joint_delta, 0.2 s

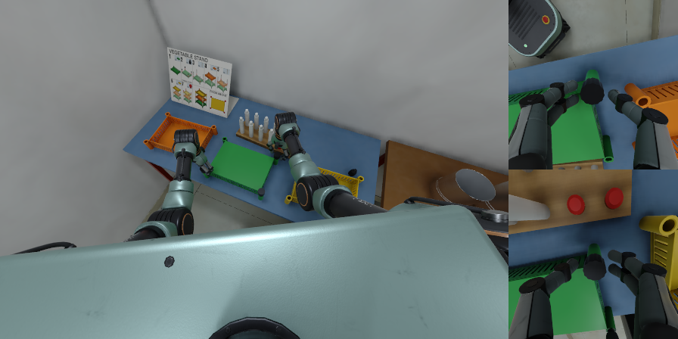R joints 29 -7 57 -6 -86 132, 565 -176 86, 0 0 -100, -62 -78 0, 44, tips 0 -31 145, 12 29 147, -12 30 147. L joints 20 -5 71 -5 -91 -132, 525 199 86, 0 0 -100, 69 73 0, 43, tips 0 31 145, 12 -30 147, -12 -30 146. Torso joints 826. Base. Camera 117 -7 827, 45 -5 -89, -11 -99 0

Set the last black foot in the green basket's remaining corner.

R489498560498451495495t500504500i500496500m500495500 L498500550505451501501t500500500i500500500m500500500 B500500500
